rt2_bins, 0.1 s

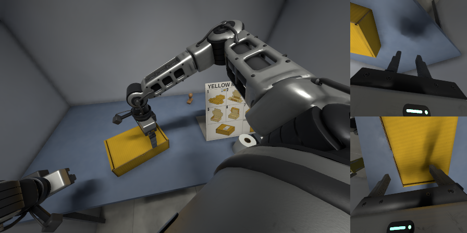R 415 -148 124, -1 0 -100, 100 -6 -1, 104. L 421 159 123, 50 -3 -87, 5 100 0, 40. Base. Head -39 45. Camera 104 -51 542, 56 -44 -70, -62 -78 0

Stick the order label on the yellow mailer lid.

0 128 128 128 128 128 128 14 128 128 128 128 128 128 163 128 128 128 128 128
